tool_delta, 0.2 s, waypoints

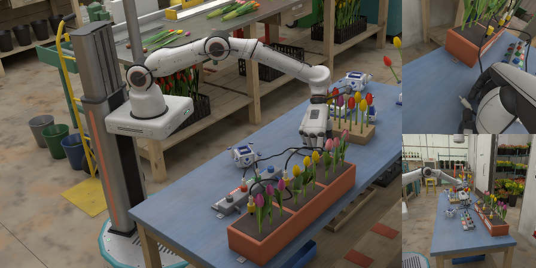R 390 989 1595, 24 97 -4, -54 9 -84, 11, tips 24 43 154, 25 90 156, 9 62 106, -14 57 94, -30 55 84. Base. Camera 997, -5 47 88, 99 11 0

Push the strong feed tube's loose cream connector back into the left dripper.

R498503509500500500499t500500500i499499500m500500500r500500500l500500500 B500500500
